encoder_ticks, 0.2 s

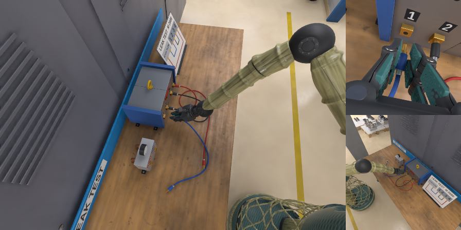R joints 126 34 10 102 6 17 135, 870 -393 84, 70 6 -71, 9 -100 0, 17. Torso joints 713. Base. Camera 669 46 1066, 20 -40 -89, -94 -33 -6
3482,2439,2157,3214,2119,2246,3584,17,713,0,0,2048

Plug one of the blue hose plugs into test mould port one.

3471,2434,2163,3199,2123,2242,3584,0,713,0,0,2048
